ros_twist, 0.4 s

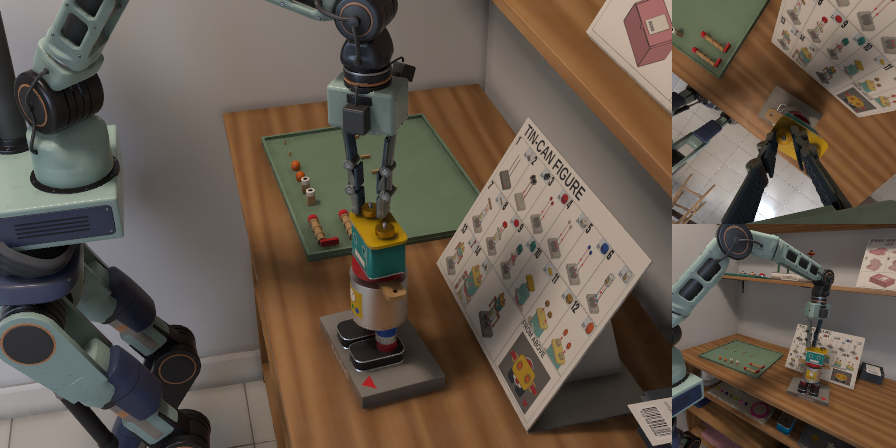R 467 -359 267, 0 0 -100, 83 -56 0, 25. Base. Camera 222 -1551 1012, 14 83 -54, 98 -18 -4

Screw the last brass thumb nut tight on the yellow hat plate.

twist: {linear: {x: 0.000, y: 0.000, z: -0.001}, angular: {x: 0.00, y: 0.00, z: -1.95}}
gripper: {position: 0.016}
cmd_vel: {linear: {x: 0.000, y: 0.000}, angular: {z: 0.000}}
